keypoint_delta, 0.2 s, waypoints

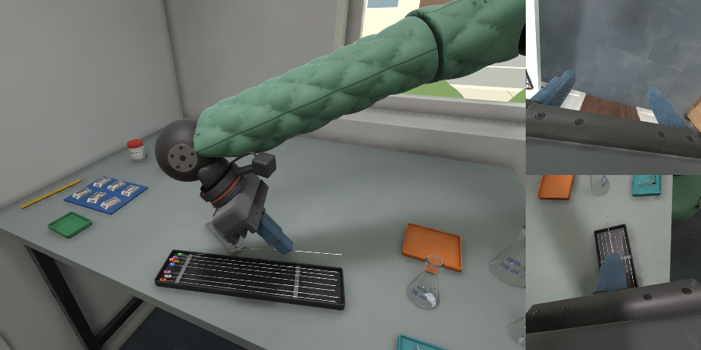R 22 335 357, 64 76 -10, -16 0 -99, 0. L -71 136 -38, 0 100 0, -34 0 -94, 110. Camera 435, -2 50 87, 100 3 0

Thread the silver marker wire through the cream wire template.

R485500496500500506502500506 L500500500
